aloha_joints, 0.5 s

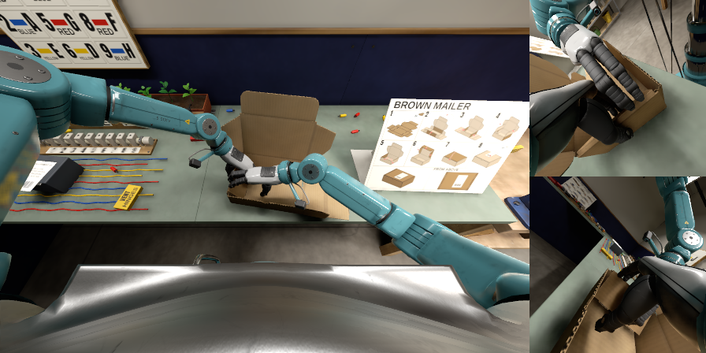R joints 30 24 -54 102 70 -46 -40, 368 53 65, 8 41 -91, 11 90 42, 94, tips 15 -5 124, 21 103 124, 4 106 124. L joints 95 23 -131 87 -47 32 113, 421 84 43, 2 12 -99, 17 98 12, 36, tips 16 -20 124, 21 -70 125, 4 -72 125. Torso joints 472. Base. Head 0 57. Camera 93 -1 566, 54 0 -84, 0 -100 0
[1.665, 0.394, -2.282, 1.513, -0.812, 0.566, 1.970, 0.38, 0.016, -0.020, 0.124, 0.021, -0.070, 0.125, 0.004, -0.072, 0.125, 0.520, 0.411, -0.937, 1.775, 1.223, -0.796, -0.700, 0.98, 0.015, -0.005, 0.124, 0.021, 0.103, 0.124, 0.004, 0.106, 0.124, 0.472, 0.000, 0.000, 0.000, 0.001, 0.999]

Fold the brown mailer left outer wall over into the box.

[1.667, 0.389, -2.282, 1.504, -0.810, 0.572, 1.972, 0.22, 0.017, -0.029, 0.123, 0.021, -0.066, 0.125, 0.004, -0.069, 0.124, 0.528, 0.400, -0.952, 1.750, 1.195, -0.819, -0.679, 0.78, 0.015, -0.005, 0.125, 0.020, 0.092, 0.127, 0.004, 0.083, 0.126, 0.471, 0.000, 0.000, 0.000, 0.001, 0.999]
